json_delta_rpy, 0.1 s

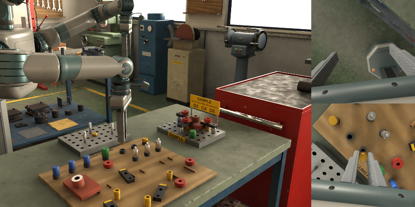R 620 -366 74, 0 0 -100, -8 -100 0, 20. L 556 259 273, 0 0 -100, 0 -100 0, 128. Base. Camera 784 -1407 540, -4 95 -31, 100 5 1

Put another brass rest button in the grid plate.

{"right": {"position": {"x": -7.8, "y": 10.9, "z": 17.0}, "rotation": {"roll": 0.0, "pitch": 0.0, "yaw": 0.5}, "grip": 0.09}}
